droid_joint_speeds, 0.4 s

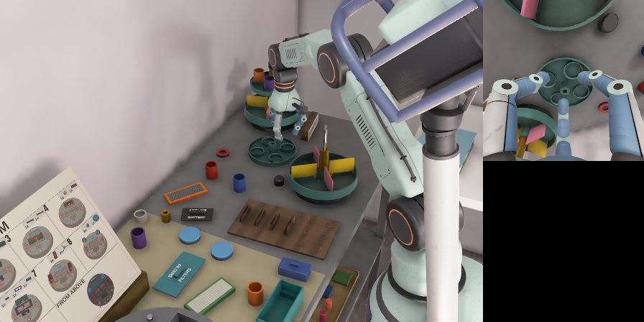R joints 47 38 72 8 64 -74, 397 -433 109, -1 0 -100, 91 41 -1, 47, tips 0 -32 147, 27 16 147, -27 16 147. Torso joints 222. Base. Camera -8 947 1025, 30 -76 -58, -94 -35 -3

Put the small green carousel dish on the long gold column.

[-0.07, 0.47, -0.64, -0.02, 0.16, 0.17, 0.67, 0.000, 0.000, 0.000, 0.000, 0.000, 0.000, 0.000, 0.000, 0.000, 0.000, 0.000, 0.000, 0.000]
